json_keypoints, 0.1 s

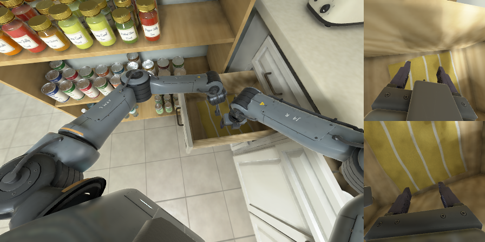R 532 -79 573, 9 -10 -99, 54 -83 13, 70. L 666 65 574, 60 6 -80, 34 -92 19, 70. Base. Head 31 69. Camera 208 29 1207, 31 19 -93, 52 -85 0
{"right": {"points": [521.7, -67.8, 692.3, 507.6, -41.7, 567.6, 556.4, -116.9, 579.1]}, "left": {"points": [594.7, 58.1, 670.0, 681.5, 23.6, 582.3, 650.7, 106.0, 565.3]}, "base": [0.0, 0.0, 0.000], "head": [0.548, 1.201]}

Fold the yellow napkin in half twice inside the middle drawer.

{"right": {"points": [538.7, -87.9, 660.1, 519.5, -56.1, 537.4, 569.3, -131.2, 543.4]}, "left": {"points": [613.5, 32.0, 635.0, 698.1, 9.1, 541.7, 664.8, 92.0, 534.1]}, "base": [0.0, -0.1, 0.000]}
